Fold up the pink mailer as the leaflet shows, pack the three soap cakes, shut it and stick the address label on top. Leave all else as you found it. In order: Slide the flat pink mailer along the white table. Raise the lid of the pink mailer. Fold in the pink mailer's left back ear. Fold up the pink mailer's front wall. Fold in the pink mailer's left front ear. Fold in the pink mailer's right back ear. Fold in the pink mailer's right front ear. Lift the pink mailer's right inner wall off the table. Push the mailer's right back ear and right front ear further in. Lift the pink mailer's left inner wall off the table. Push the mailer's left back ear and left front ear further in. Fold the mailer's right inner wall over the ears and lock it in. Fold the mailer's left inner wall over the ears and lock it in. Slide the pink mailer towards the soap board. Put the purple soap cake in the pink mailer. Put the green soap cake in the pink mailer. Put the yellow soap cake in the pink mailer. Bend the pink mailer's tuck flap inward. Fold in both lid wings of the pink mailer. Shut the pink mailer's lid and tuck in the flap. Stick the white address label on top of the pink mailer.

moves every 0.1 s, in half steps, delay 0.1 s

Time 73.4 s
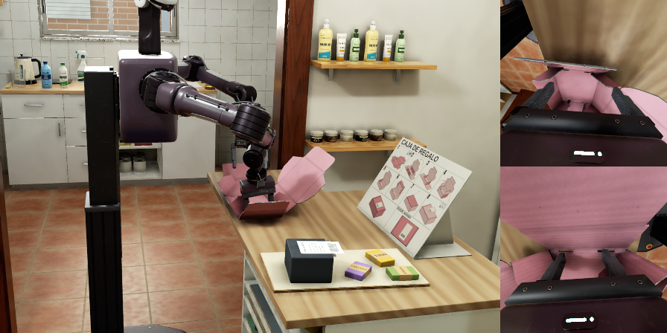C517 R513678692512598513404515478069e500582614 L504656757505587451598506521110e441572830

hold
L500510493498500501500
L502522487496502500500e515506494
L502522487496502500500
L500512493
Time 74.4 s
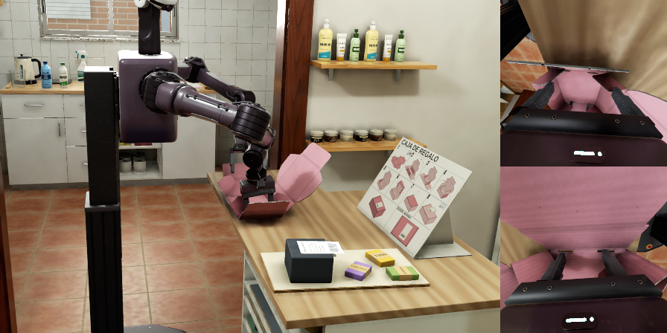C517 R513678692512598513404515478068e500582614 L501660753505586449599504516110e441574830

L472504488500512504500
L478506490
L483508491501504502500
L491512492502498492500
L495514491502492487495
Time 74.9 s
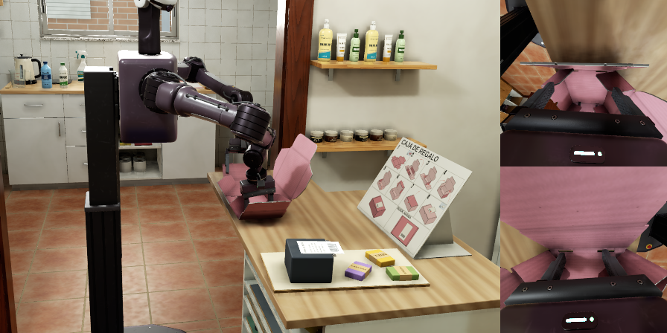C517 R513678692512598513404515478069e500582614 L497660751503586450599503511110e441574830

L498510489500492493500
L502508483500494500490
L504508475501494502500
L504508470501494502493
L503510468504492502500
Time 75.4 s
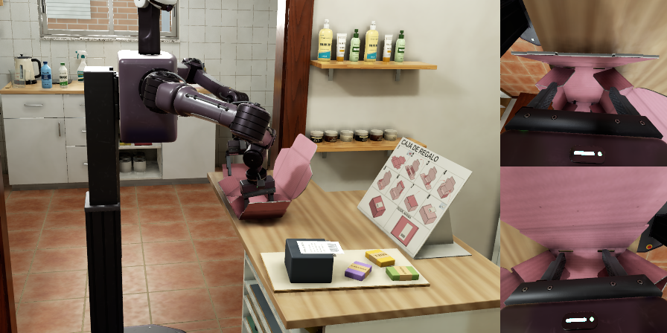C517 R513678692512598513404515478069e500582614 L499660747511586450598498518097e441575830

L502512471504492502500
L500514479504492502500e522498490
L497514488506494503475e523500487
L497516495517498506500e540498477
L498518497528500509466
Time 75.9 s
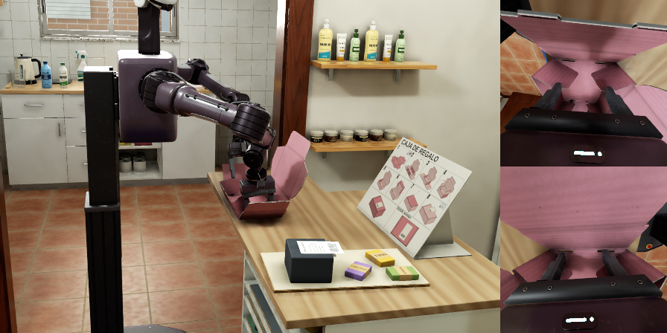C517 R513678692512598513404515478069e500581614 L500661742512588455597499523076e445575828

L498520501535500512500
L498518501533502513500
L499512503523502508500
L499512503
hold
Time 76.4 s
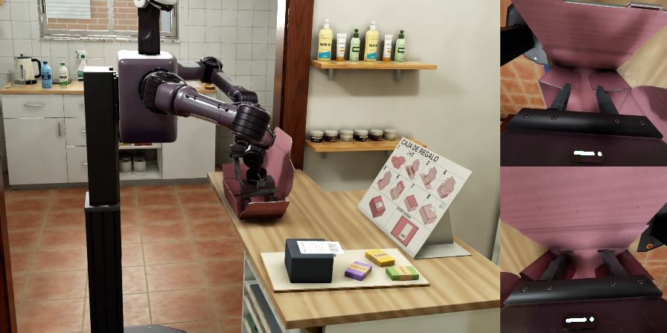C517 R513678692512598514404515478069e500582614 L500663742504597477598501522048e460572817

hold
R499492498
R500470496
R501452495
R500448493
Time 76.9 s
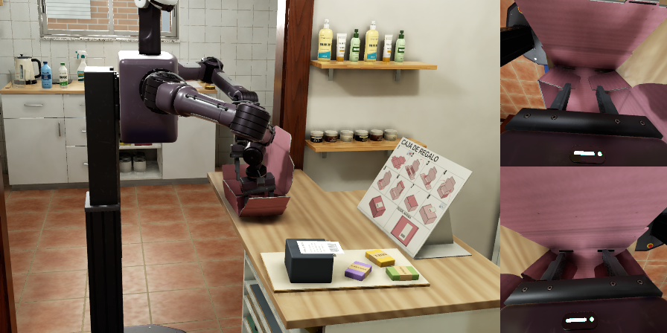C517 R513672692514598515404517478069e499580612 L500663742504597477598501522048e460572817

R500450488499496498500
R501452481500494500491e491468480
R502448476504490502500e479470468
R504446470505484501483e467476454
R505444465508480502500
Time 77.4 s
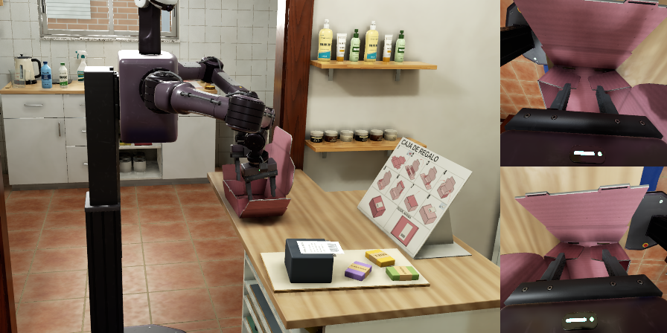C517 R514658686512598518406517472064e494572604 L500663741504597477598501522048e460572817

R509444463507476500486
R510458462508474498500
R511474463507472496500
R513488462508470493500
R515496461506466490500
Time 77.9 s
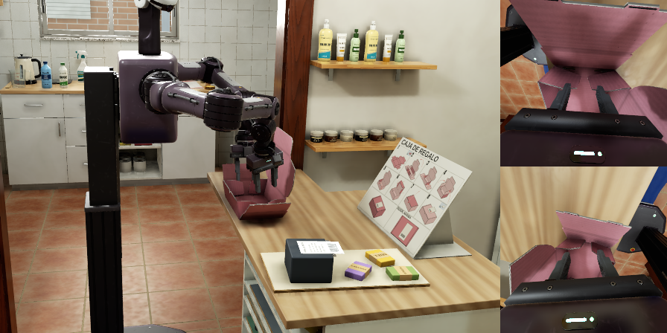C517 R517649676509596528416523450050e479570591 L500663742504597477598501522048e460572817

R516500463506466490500
R517500465507468489500
R515500466506470487500
R512500465506470487500
R515500466506470487500
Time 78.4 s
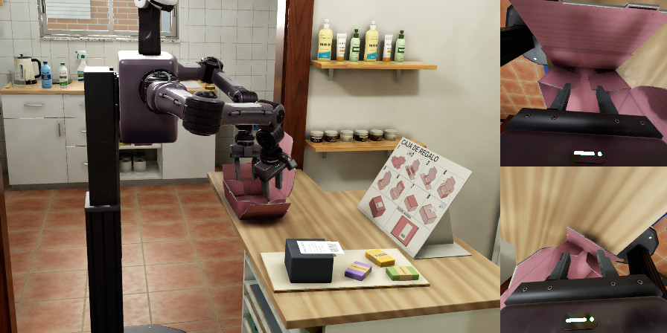C517 R521649666509593536436534431050e470571585 L500663742504597477598501522048e460572817

R515500466506470487500
R514504469505470485500
R512508472505472485500
R512514477505472485500
R512518481505472485500
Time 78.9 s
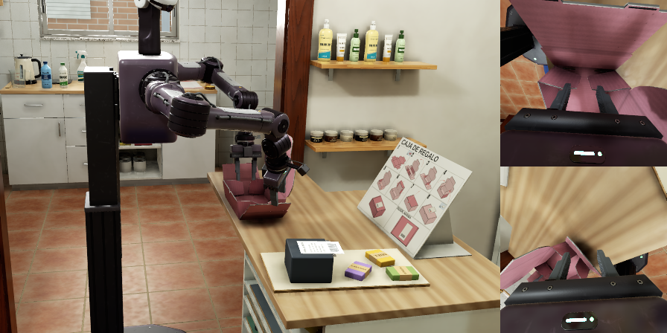C517 R526651656510589545466546418050e461571581 L500663742504597477598501522048e460572817

R513522486507472484500
R510528490506472483500
R509532492506474483500
R510534494506474483500
R510536494505472481500
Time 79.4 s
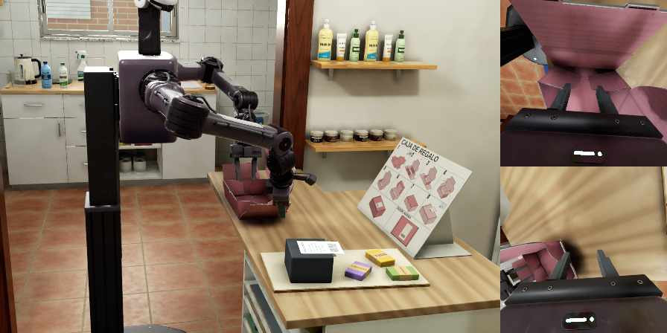C517 R529659653510584554496554416050e461572581 L500663742504597477598501522048e460572817

R510536494505472481500
R510536497505474481500
R505532501506476483500
R503524512505484488500
R496518525502490492500
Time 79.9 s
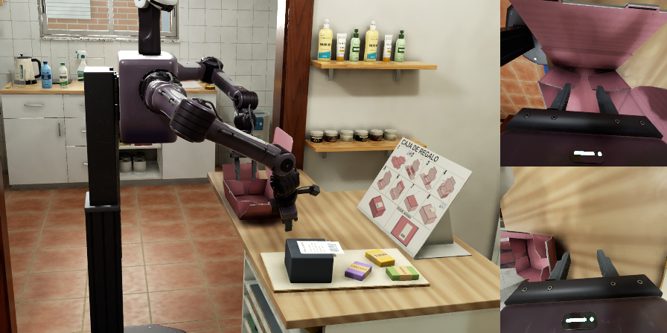C517 R532668653510579560524557421050e465574583 L500663742504597477598501522048e460572817

R492512539e523500508
R488508544
R494502529
R496502509
hold
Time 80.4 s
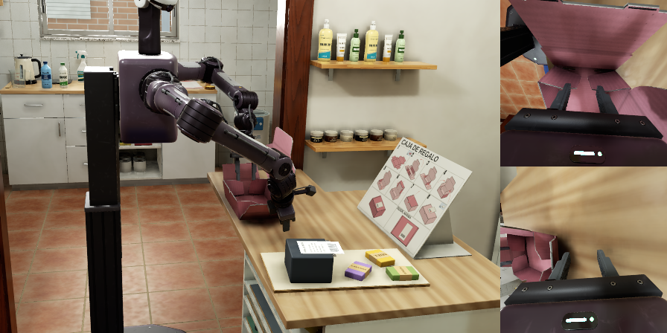C517 R530671660510579561526557422050e468574584 L500663742504597477598501522048e460572817

hold
hold
R498498504
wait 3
R496476525501500497500
R491456549500500493500
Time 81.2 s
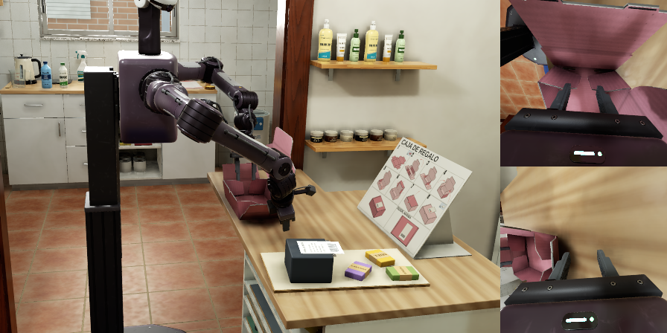C517 R530671660510579561526557422050e468574584 L500663742504597477598501522048e460572817

R489456553502502492500
R491464549502504492500
R490470547502504492500
R489476548502502492500
R489484548502502492500
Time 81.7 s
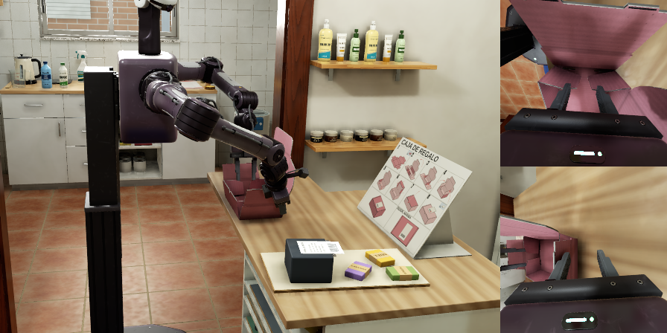C517 R527660674518576562529556422050e467574584 L500663742504597477598501522048e460572817

R489488545502502492500 L498512504501500502493
R488492546502502492500 L498514504
R487498549503502494500 L498516501501500502490
R489502545503502494500
R491506537502502492505 L499516503
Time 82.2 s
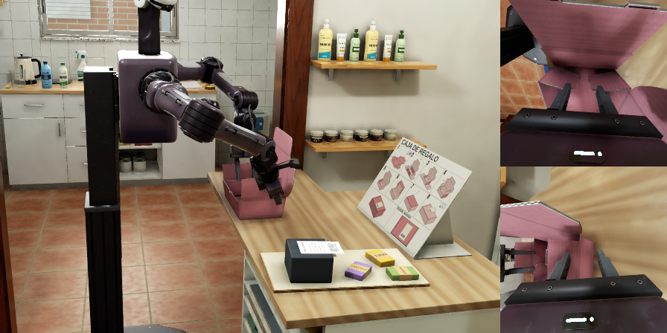C517 R525658687525573563531556423050e471575586 L500664741504597477598501522044e461572817

R490510536503502489500
R489514534504504486500
R489518529505502488500
R491520521502502492500
R489518513499502494500
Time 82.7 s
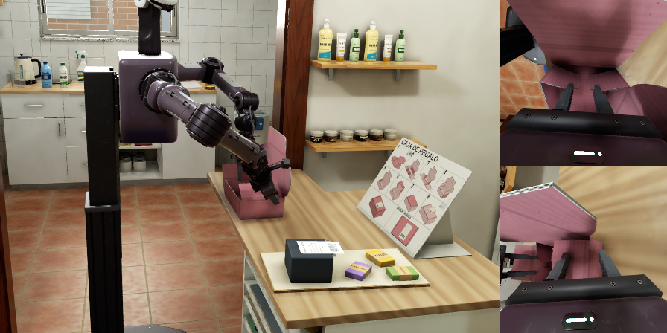C517 R523661694534569564534555424054e474578588 L501664741504597477598501521038e461572817

R485514506496502493500
R485512502493502492500
R487514501488504495495e515502510
R493522500479506496500e530502520
R500526500471508494492
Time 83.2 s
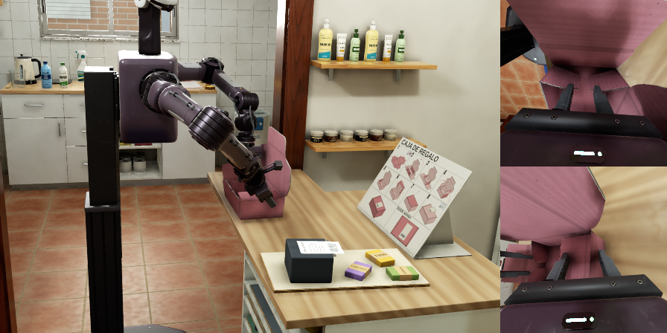C517 R520665696540570559534548419055e478580590 L500664741504597477598501521038e461572817

R501526502466510494500
R503524501466510494500 L496510505501500502497
R503520498466510494497
R502518496464510493495 L496512505500502504489
R502514496464510493500 L497514502499502510500
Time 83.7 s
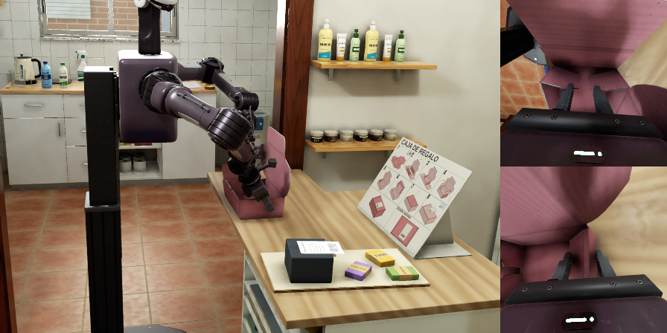C517 R521671696548580535529523407044e488583599 L500665741504597477598501521034e461572817

R502512496468510493500 L496512500498500513500
R503506498481506495500 L496512500
R501502497492502498500
R500502496497502499500 L496510500501500502500
hold
